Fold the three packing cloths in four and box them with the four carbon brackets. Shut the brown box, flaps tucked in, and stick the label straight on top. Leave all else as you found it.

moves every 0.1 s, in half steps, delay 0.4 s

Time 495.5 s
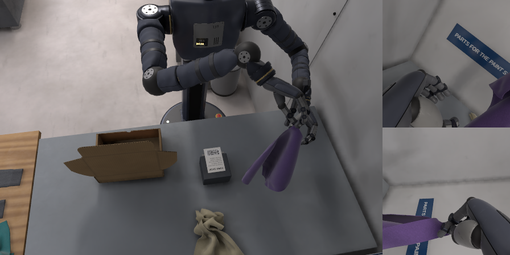C561 R573666347510565425597476492000t510564616i521544623m504572627r487568622l472583610e477679393 L608732371439532427423500564040t515481624i521426625m504426625r487425621l472424609e637743495

hold
hold
hold
hold
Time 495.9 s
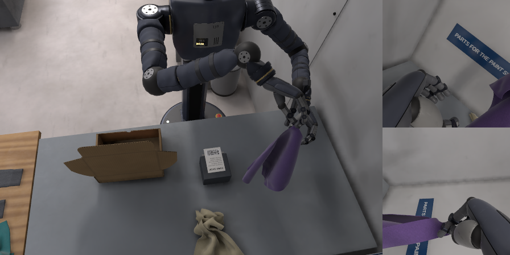C561 R573666347510565425597476492000t510564616i521544623m504572627r487568622l472583610e477679393 L608732371439532427423500564040t515481624i521426625m504426625r487425621l472424609e637743495

hold
hold
R500500500500502500500 Li500501500m500501500r500501500l500501500
R500502500 L496498498499496502500t500497500i500502500r500502500l500502500
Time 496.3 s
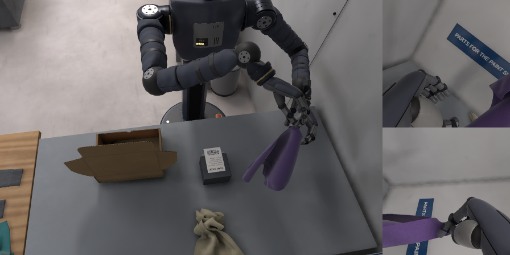C561 R573666347510565425597476492000t510564616i521544623m504572627r487568622l472583610e477679393 L608732371439532427423500564040t515481624i521426625m504426625r487425621l472424609e637743495

R500504500500504500500 L493496496497494501500t500492499i500504499m500502499
R500506500500506500500 L485496495497490501500t500498500i500502500m500501500
R502508501500510500500 L481496493497486501500i501500500
R502510501500512500500 L478494491496484503500i500499500
R503510499500512500500 L477494489495482502500
R503512499500512500500 L477494489495480502500
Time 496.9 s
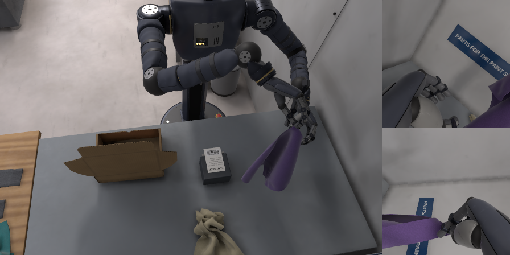C561 R573666347509565425597476490000t510564616i521544623m504572627r487568622l472583610e477679393 L607732370441531426422500562036t515478624i521428625m504427625r487427621l472425609e635746495

R503514499497514501500 L474492490495480502500
R503512499498514499500 L474492490494480504500e432534471
R503512499500514500500 L475494488494480504500e431528473
R503512499500512500500 L477492489495480502500e427526471
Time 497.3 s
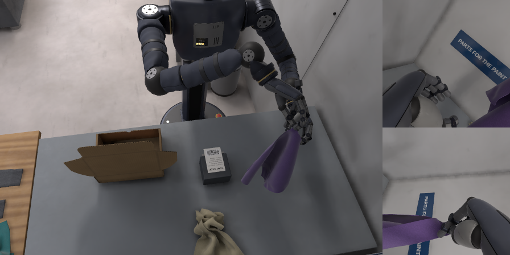C561 R573668347503565424595476483000t510564616i521544623m504572627r487568622l472583610e479679393 L603731368449528419415501553035t515478624i521428625m504428625r487427621l472425609e623756490

R503512499500512500500 L477494489496480503500e427522471
R503514499500514500500e510490503 L475494488496482503500e442514474
R503512499500514500500e507484504 L475494488495482502500e460506474
R502510501500512500500e507484504 L477494489495482502500e469504476
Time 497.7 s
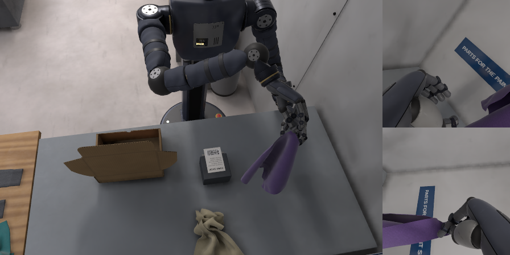C561 R574671346495565424593476473000t510564616i521544623m504572627r487568622l472583610e482679394 L599729365461523411408501540035t515478624i521428625m504428625r487427621l472426609e608763484

R504508502500510500500e505486503 L480494490495484502500e471504477
R503506499500506500500e503484504 L486494493497488501500e482500482
R501506498500504500500e501486503 L488498497499492502500e493500488
Le501500494
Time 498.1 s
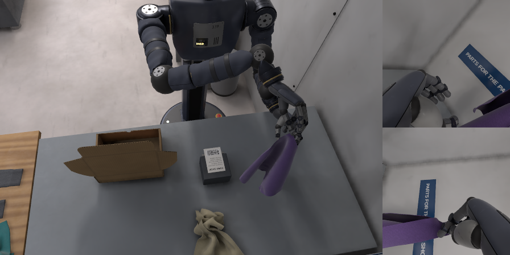C561 R574674346488565425590476464000t510564616i521544623m504572627r487568622l472583610e484678394 L594728363474520406404501527035t515478624i521428625m504428625r487427621l472426609e596766478

R499500502500502500500 L498500499
hold
hold
R500500500
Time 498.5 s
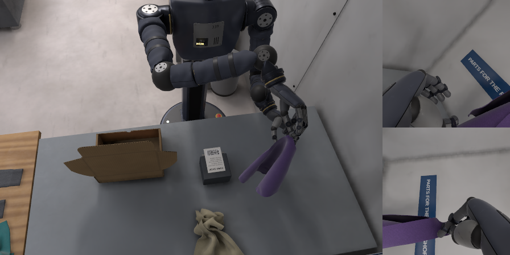C561 R574676346484565426588476460000t510564616i521544623m504572627r487568622l472583610e485675395 L591726361482517403402500518035t515478624i521428625m504428625r487427621l472426609e592767474

hold
hold
hold
hold
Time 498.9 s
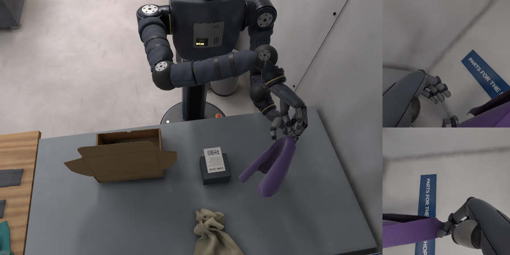C561 R574676346483565426588476459000t510564616i521544623m504572627r487568622l472583610e485674395 L591727361483517403401500517035t515478624i521428625m504428625r487427621l472426609e592767474

hold
hold
hold
hold
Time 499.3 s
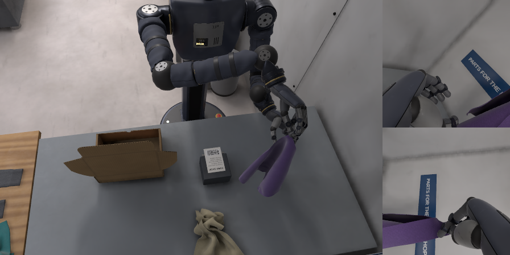C561 R574676346483565426588476459000t510564616i521544623m504572627r487568622l472583610e485675395 L591727361483517403402500517035t515478624i521428625m504428625r487427621l472426609e592767474

hold
hold
hold
L500500496e509498495
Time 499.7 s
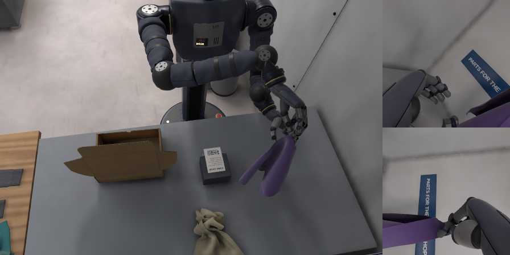C561 R574676346483565426588476459000t510564616i521544623m504572627r487568622l472583610e485675395 L591727361483517403402500517035t515478624i521428625m504428625r487427621l472426609e592767474

L498500490e516494490
L495500482e518492482
L496500476e516490477
L494500471e519488471
L493500468e515488469
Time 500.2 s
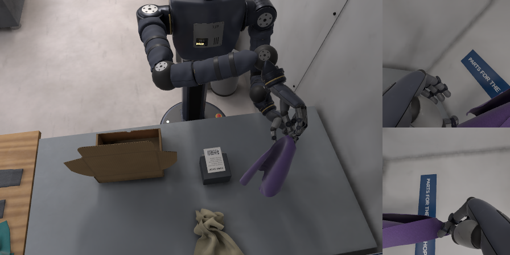C561 R574676346483565426588476459000t510564616i521544623m504572627r487568622l472583610e485675395 L591727360483517403402500517035t515478624i521428625m504428625r487427621l472426609e593766473

L494502466e516488468
L494502466e509488469
L497500465e501490471
L497500465
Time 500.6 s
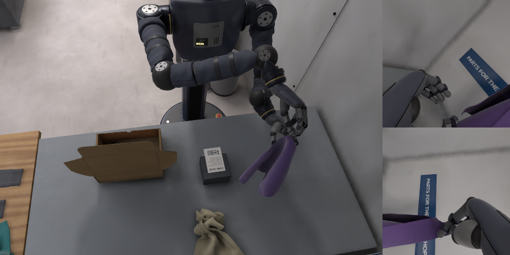C561 R574676346483565426588476459000t510564616i521544623m504572627r487568622l472583610e485674395 L590727355483517403402500517035t515478624i521428625m504428625r487427621l472426609e596764469

L499500466
L502500468
L505502471
L506500474
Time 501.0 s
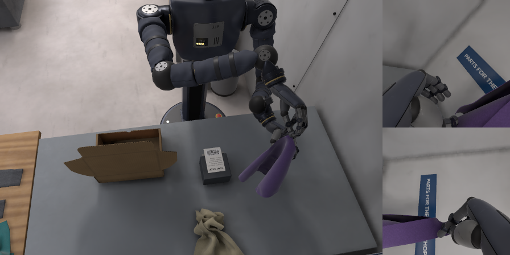C561 R574676346483565426588476459000t510564616i521544623m504572627r487568622l472583610e485674395 L589727347483517403401500517035t515478624i521428625m504428625r487427621l472426609e598762462

L505500480e511490486
L503500488e520490487
L503500495e514494494
hold
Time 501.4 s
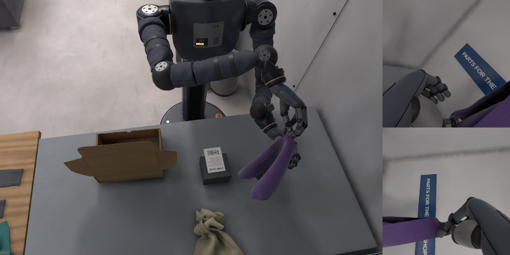C561 R574676346483565426588476459000t510564616i521544623m504572627r487568622l472583610e485674395 L589727340483517403402500517035t515478624i521428625m504428625r487427621l472426609e596760457

hold
hold
hold
hold
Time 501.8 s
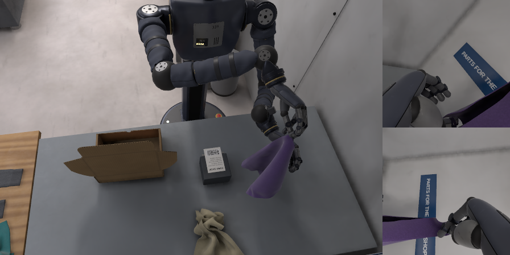C561 R574676346483565426588476459000t510564616i521544623m504572627r487568622l472583610e485675395 L590728338483517403402500517035t515478624i521428625m504428625r487427621l472426609e599759454

hold
hold
hold
hold
